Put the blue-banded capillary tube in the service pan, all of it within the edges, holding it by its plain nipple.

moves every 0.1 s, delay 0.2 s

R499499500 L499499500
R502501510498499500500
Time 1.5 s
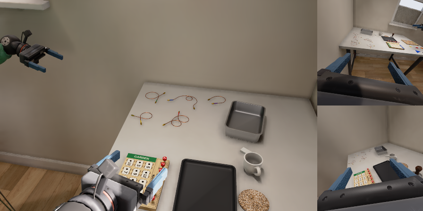C533 R489609365547519586588498453110e361670313 L387630531591527468466504406110e232663500

R507504526494496501497
R513507540491494502500
R516510547489493503489e539491497
R516511551488493502500e544490500 L499499500
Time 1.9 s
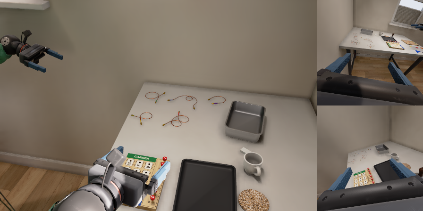C533 R493611374542526587590496457107e368669311 L387630531591527468466504406110e232663500

R516510550488493502491e546488502
R515509550488492502500e548487505
R516509550487492503491e551485509
R516510550487493503500e550485513
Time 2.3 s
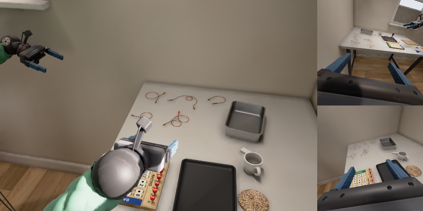C533 R500616396531542585595493469090e387664312 L387630531591527468466504406110e232663500

R516509550488493502492e550484517
R516509550488492502500e548483521
R516509550488492502491e549482526
R516509549488493502500e546482530
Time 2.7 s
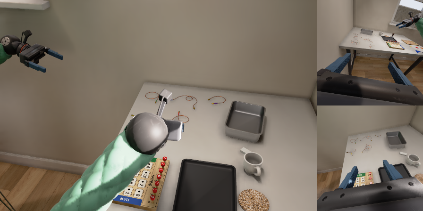C533 R508621417520558579598492481073e407657318 L387630531591527468466504406110e232663500

R516510550488493503492e545481535
R516508549488493503500e543480538
R516508549488492502491e542479542
R516509548488492502500e539478543
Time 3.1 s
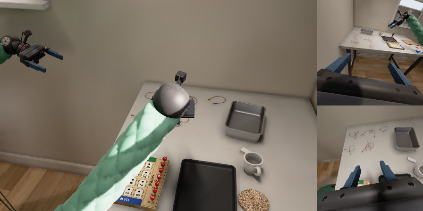C533 R515626438509572569600494493056e426650332 L387630531591527468466504406110e232663500

R516508548488493502491e537475546
R517508549488493502500e535473549
R517509548488493502492e531472551
R517510549491494502500e526474552
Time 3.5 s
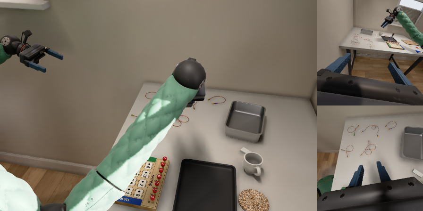C533 R523630458500583556600497505038e441640350 L387630531591527468466504406110e232663499

R517511549494496501494e519478550
R517513549e513481549
R517515550e509482549
R516518547e506483547
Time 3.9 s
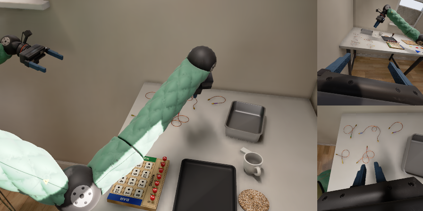C533 R531636480494588547599501512024e450630370 L387630531591527468466504406110e232663499

R515522545e504484546
R513526542e502485544
R511531537
R508533528
